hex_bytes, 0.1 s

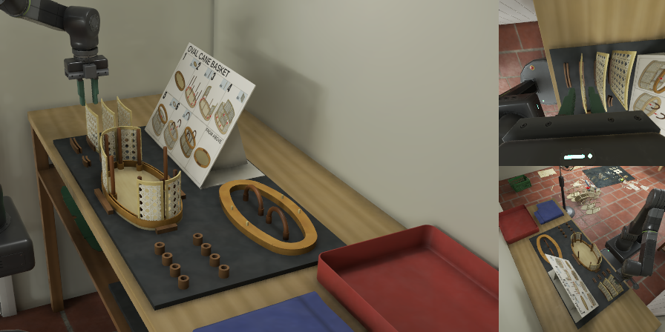R -427 670 1765, 0 100 0, 88 0 47, 24. Base. Camera 824, 2 44 90, 100 -4 0

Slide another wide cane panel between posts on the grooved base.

8007F2878800800800C72800800800
